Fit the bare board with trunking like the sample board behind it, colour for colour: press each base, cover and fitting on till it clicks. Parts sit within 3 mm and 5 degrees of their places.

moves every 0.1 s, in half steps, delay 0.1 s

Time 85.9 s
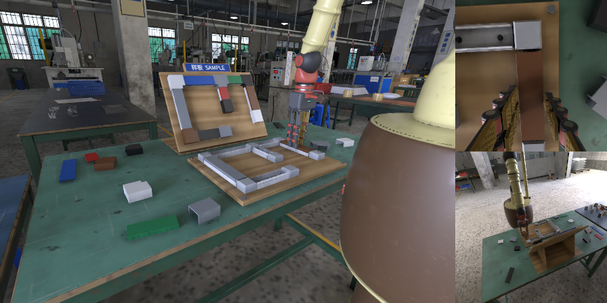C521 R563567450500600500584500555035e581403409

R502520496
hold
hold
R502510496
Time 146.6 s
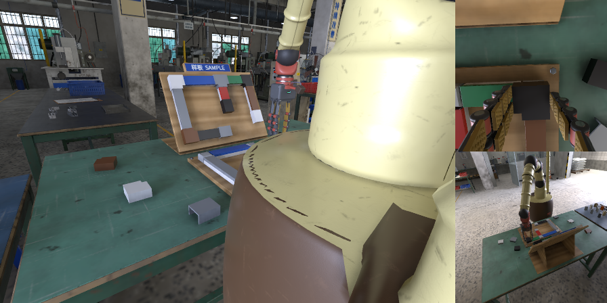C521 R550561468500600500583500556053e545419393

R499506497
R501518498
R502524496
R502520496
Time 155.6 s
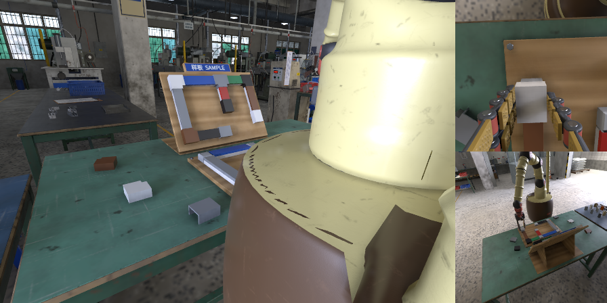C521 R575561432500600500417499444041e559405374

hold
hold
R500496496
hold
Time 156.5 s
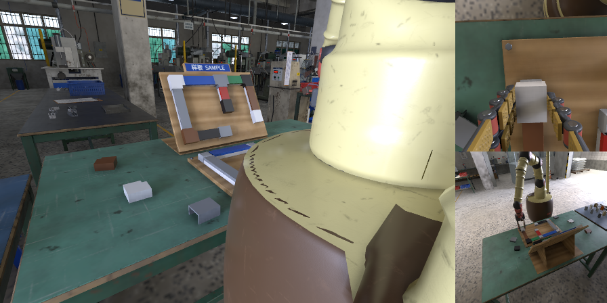C521 R575562432499600500417499444041e560406375

R500504496
R499506497
R501506498
hold
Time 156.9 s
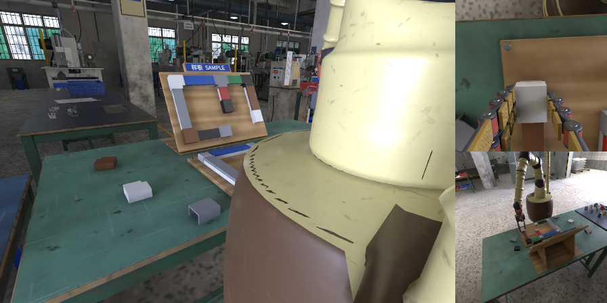C521 R575564432499600499417499445041e560407376

hold
hold
R499506497
R499516497
R499522497
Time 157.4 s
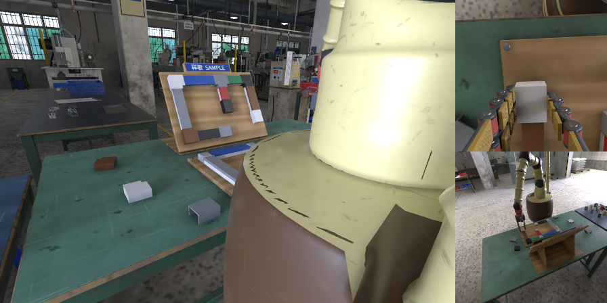C521 R575565432499600500417499445041e560408377

R501520498503500499500
R500516496
R500516496
R500520496
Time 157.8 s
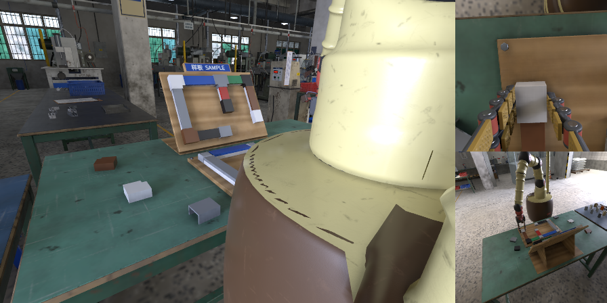C521 R575568432500600500417500445041e560410379

R500522496
hold
hold
R500512496
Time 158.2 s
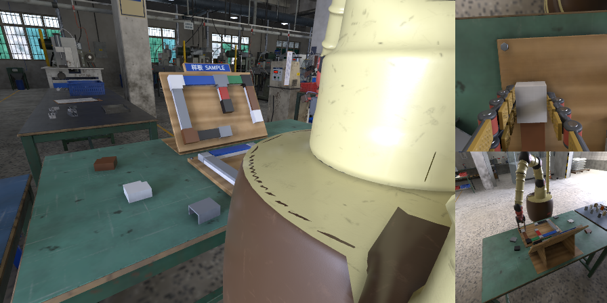C521 R575568432500600500417500445041e561411379

R502502496500500500516
R501500498
hold
hold
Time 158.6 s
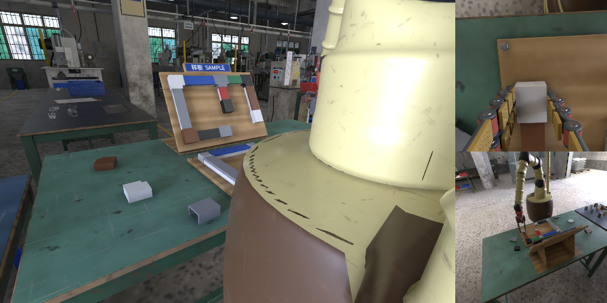C521 R575568432500600500417500445041e560410378

hold
R500496496
hold
R500494496
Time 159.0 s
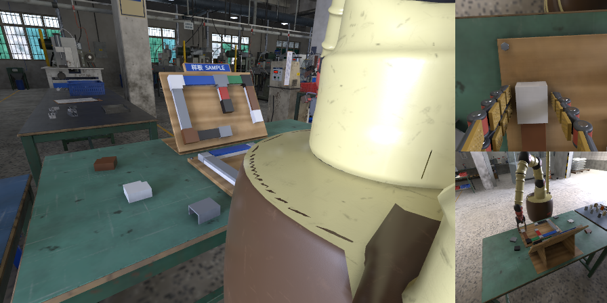C521 R575569432500600500417500445057e560410379

hold
hold
hold
hold
R499484497
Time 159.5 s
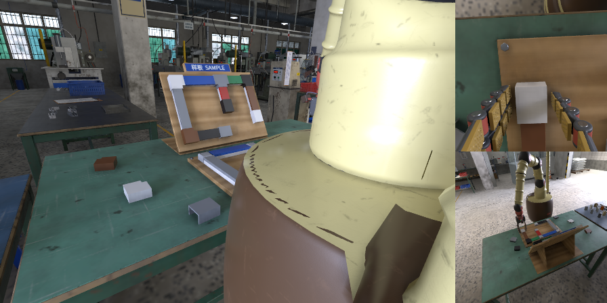C521 R575569432500600500417500445057e560410378

R500468500500498500500
R499448511500492500500
R500440524500482500500
R497456554500466500500
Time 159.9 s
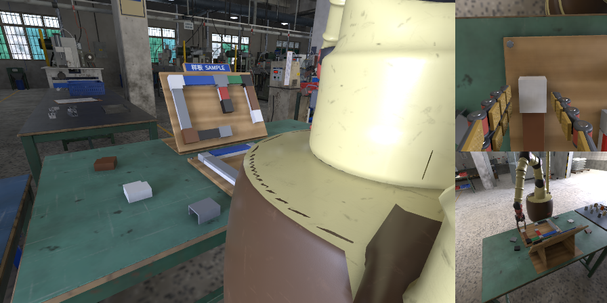C521 R575561434500600500419500441057e560407376

R495480582500452500500
R493496599499442502500
R494498606500436500500
R494498606500434500500
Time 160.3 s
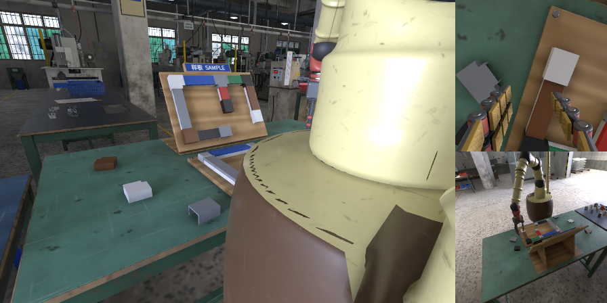C521 R574558452499600499446499416057e558410382

R493500603502434501500
R493506603504436500500
R496512602504438500500
R496516593503444499500
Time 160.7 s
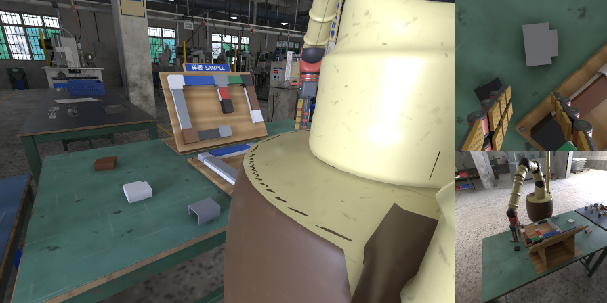C521 R573559475500600499491499400057e558421394

R495516577502452501500
R497510549502468501500
R500502524503484499500
hold
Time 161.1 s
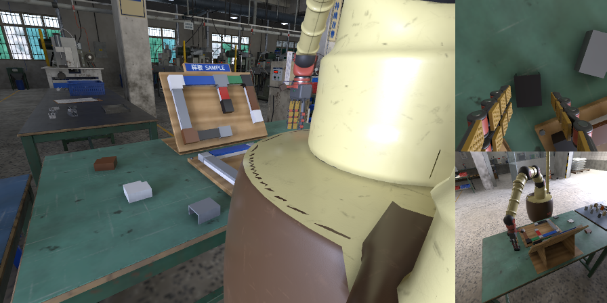C521 R572563490499600498522499402057e557434403

hold
R499496497502500501500
hold
hold
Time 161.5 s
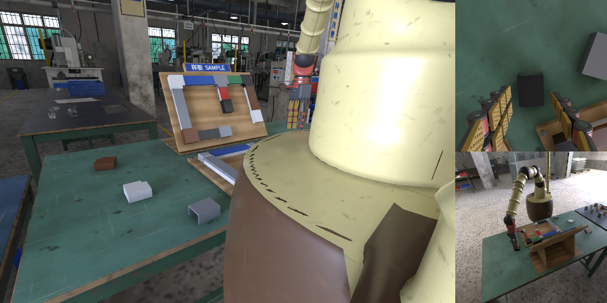C521 R572562490500600500523500403057e557435404

R502506496
R501518494
R501530494
R499532497
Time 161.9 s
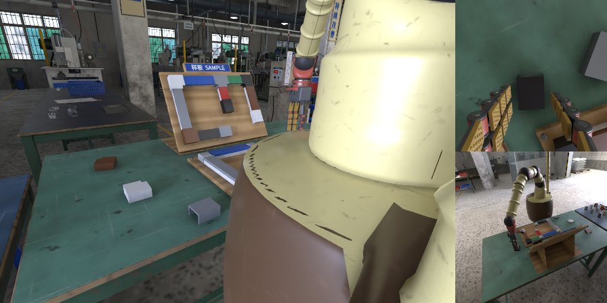C521 R572566490500600500523500403057e557436404

R499526497
R499516497
R501504498
hold
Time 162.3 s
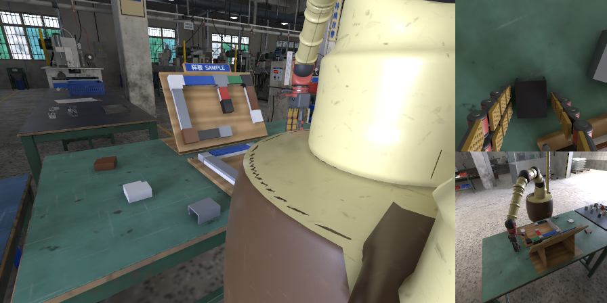C521 R572571490500600500523500403057e558440406

hold
R500496496500500500460
R500496496500500500460
R499496497500500500460
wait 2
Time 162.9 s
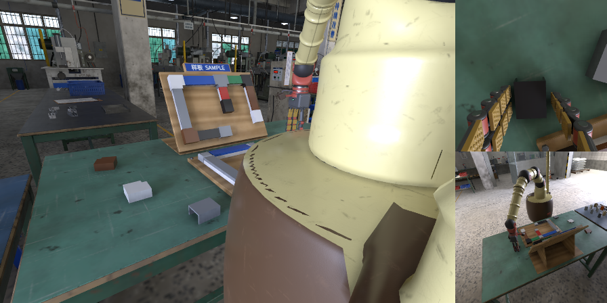C521 R572572490500600500523500403057e558440406

R502496496502500501460
R502496496502500501460
R502496496500500500490
R499496497500500500490
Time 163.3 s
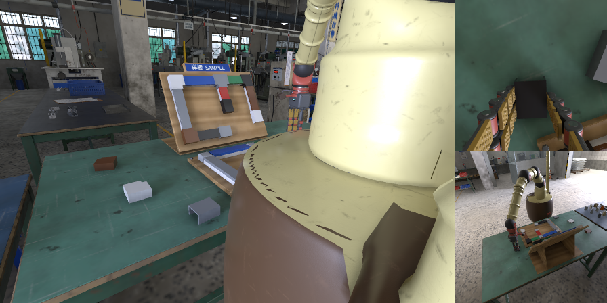C521 R572571490499600500523500403041e558440406

R499496497501500498490
hold
hold
hold
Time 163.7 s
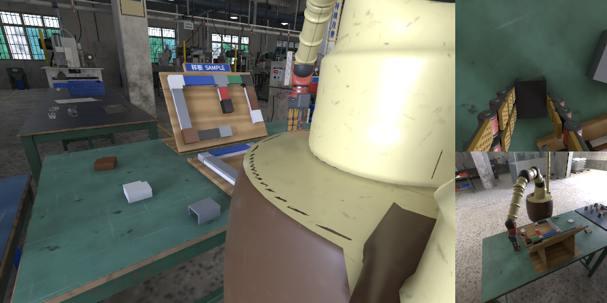C521 R572571490500600500523500403041e557440406

hold
R501482498
R500466496500498500500
R497436492500494500500
R493422481499488502500
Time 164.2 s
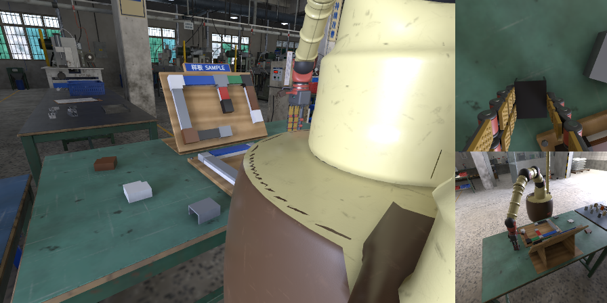C521 R572567490500600500524500403041e557438405

R483430466500474500500
R473460445500458500500
R464484432498444499500
R460492426498438499500
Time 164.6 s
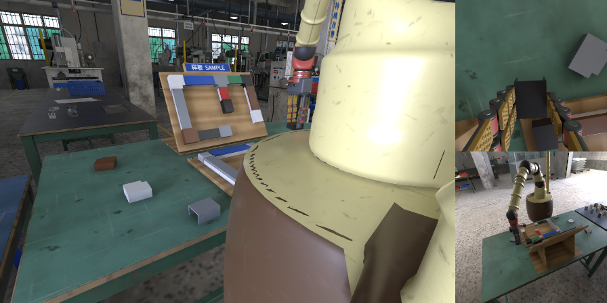C521 R568556481500600501546501411041e555425398

R460496421497436501500
R461496418497434501500
R461496418499434502500
R459496419500434500500
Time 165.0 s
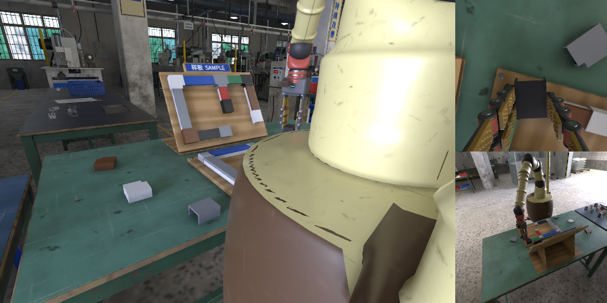C521 R559556465500600500582500443041e551415390

R458496420498434499500
R458496420498434499500
R460496421497434501500
R461498420499434502500
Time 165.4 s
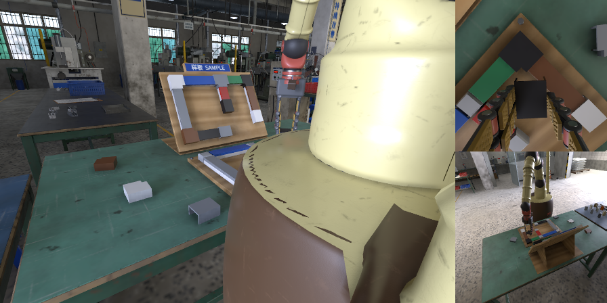C521 R550556448500600500599500489041e546407381

R461502420499436502500
R461506420498436499500
R463510427498442499500
R470512442500452500500
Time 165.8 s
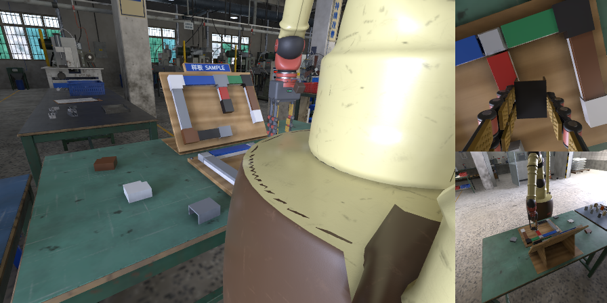C521 R542557432501600500593499537041e541402373

R481514460499468502500
R491512481499484502500
R497512492
R500510496
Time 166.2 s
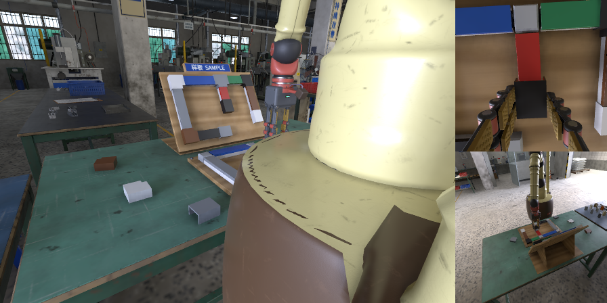C521 R538561425500600500584500555041e539401371

R500502496500500500500
hold
hold
hold
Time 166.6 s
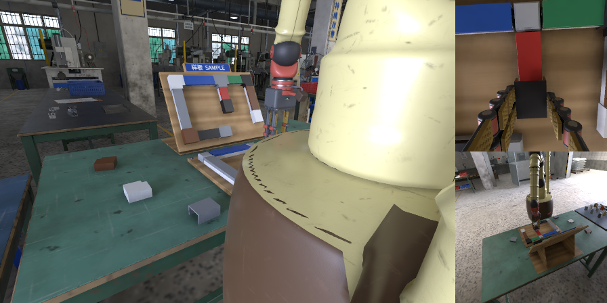C521 R538562425500600500584500555041e539402372

R501500498
R501502498500498500500
R501504498
R501504498
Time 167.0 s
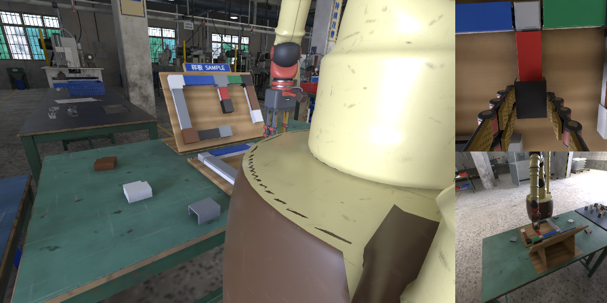C521 R538562425500600500583500555041e539403372

R501506498
R501506498
hold
hold
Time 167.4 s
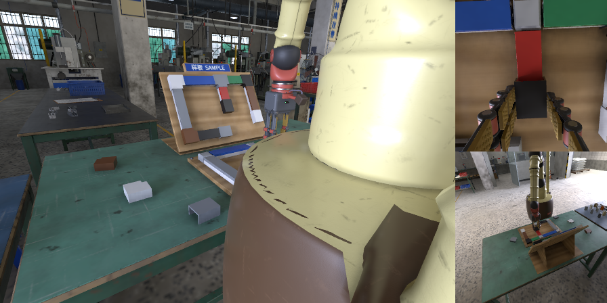C521 R538564425500600499583500555041e539404373

hold
R499506497
R499516497
R500522496
R502518496
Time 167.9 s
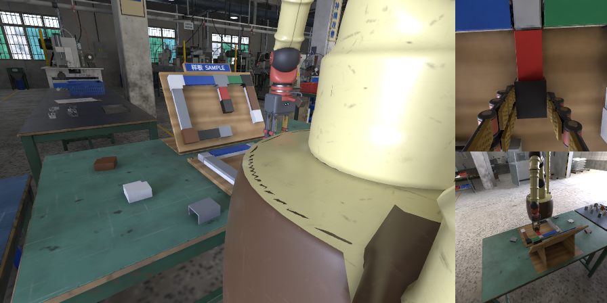C521 R538566425500600499583500555041e539405375

R502514496
R502514496
R502516496
R500520496
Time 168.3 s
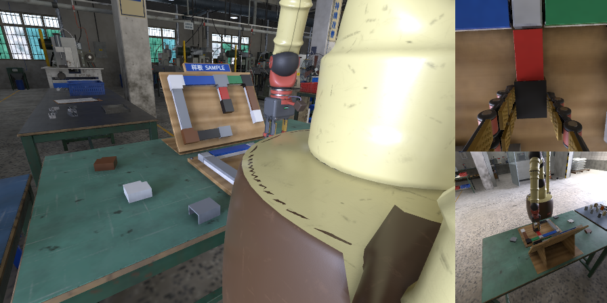C521 R538568425500600500583500555041e539407376

hold
hold
R502510496
R502502496500500500516
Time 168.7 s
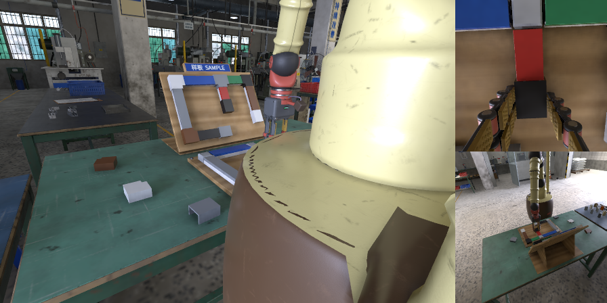C521 R538568425500600500583500555041e539407376

R502500496
hold
hold
hold
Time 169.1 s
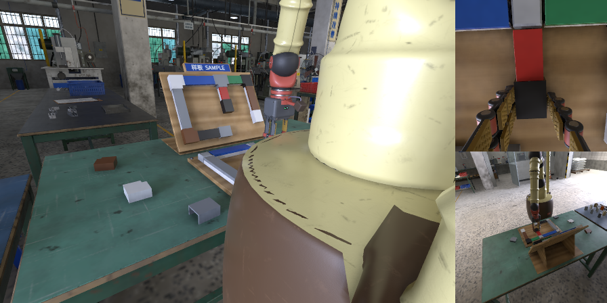C521 R538569425500600499583500555046e539407376

hold
hold
hold
hold
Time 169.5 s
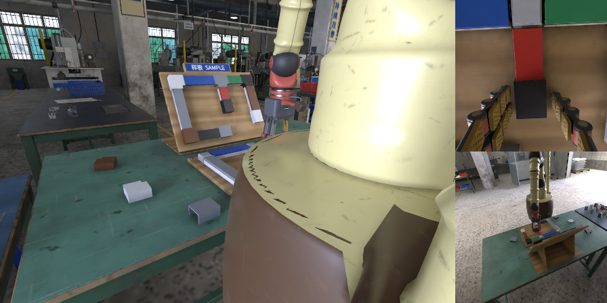C521 R538569425500600500583500555057e539407376

R501484498
R502468501502500501512
R512448508502494501500
R526438515500488500500
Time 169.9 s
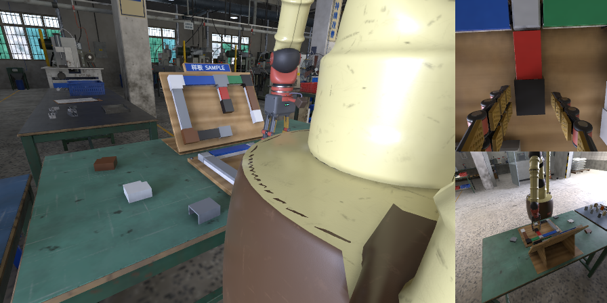C521 R538565425500600500583500556057e539405374

R552454535500476500500
R576480554500464500500
R594496568498456499500
R599498571499454497500
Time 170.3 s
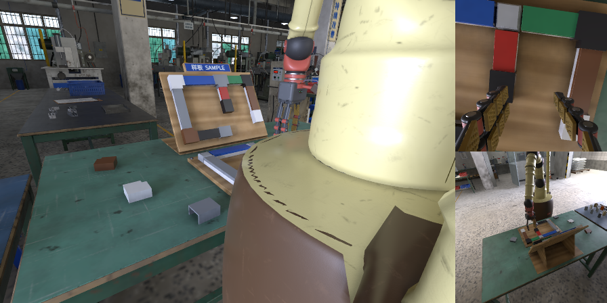C521 R551557434499600500570501572069e545402373

R601498572501452498500
R600500569503452499500
R600506569503452499500
R598514568503452499500
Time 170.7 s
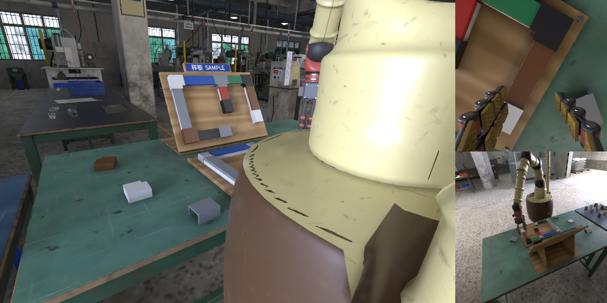C521 R572558450499600499540501592069e556409381

R589518564502458496500
R575516553502466496500
R546510533503476499500
R524502516503488499500
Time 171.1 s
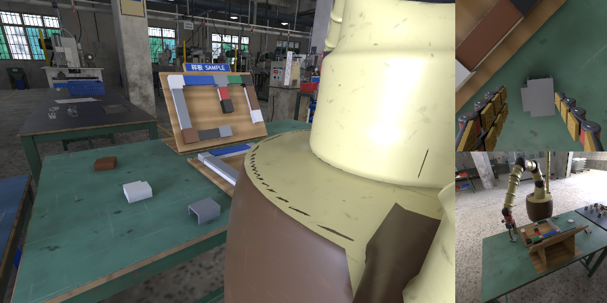C521 R590562463499600499512501599069e566420390

R507498503
hold
hold
R501496498
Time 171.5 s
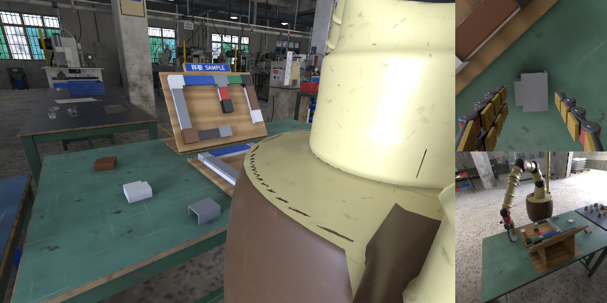C521 R592563464500600500509500600069e568422391

hold
hold
R501496498
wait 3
R499504497
